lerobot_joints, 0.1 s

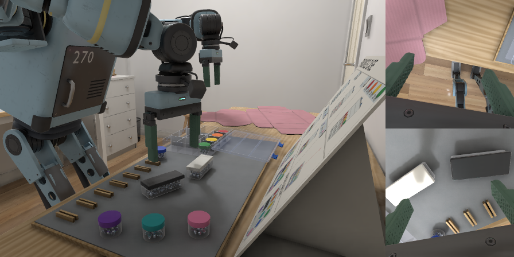R joints 121 50 -116 98 -87 70 -106, 508 -298 81, -1 1 -100, -46 -89 -1, 104. L joints 118 46 -96 112 90 -85 57, 472 205 170, 6 -1 -100, -15 -99 0, 90. Torso joints 439. Base. Camera 698 -790 265, -28 92 -26, 96 29 0
{"right_j1.pos": 120.7, "right_j2.pos": 49.7, "right_j3.pos": -115.6, "right_j4.pos": 97.7, "right_j5.pos": -86.7, "right_j6.pos": 69.8, "right_j7.pos": -106.3, "right_grip.pos": 95, "left_j1.pos": 118.3, "left_j2.pos": 46.4, "left_j3.pos": -96.2, "left_j4.pos": 111.9, "left_j5.pos": 89.7, "left_j6.pos": -84.8, "left_j7.pos": 56.5, "left_grip.pos": 82, "t1.pos": 438.9, "forward.pos": 0.0, "left.pos": 0.0, "turn_left.pos": 0.0}

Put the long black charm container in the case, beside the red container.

{"right_j1.pos": 121.0, "right_j2.pos": 54.7, "right_j3.pos": -117.0, "right_j4.pos": 97.1, "right_j5.pos": -86.9, "right_j6.pos": 69.2, "right_j7.pos": -106.9, "right_grip.pos": 95, "left_j1.pos": 118.2, "left_j2.pos": 46.4, "left_j3.pos": -96.3, "left_j4.pos": 111.8, "left_j5.pos": 89.7, "left_j6.pos": -84.7, "left_j7.pos": 56.5, "left_grip.pos": 82, "t1.pos": 439.8, "forward.pos": 0.1, "left.pos": -0.2, "turn_left.pos": 0.0}
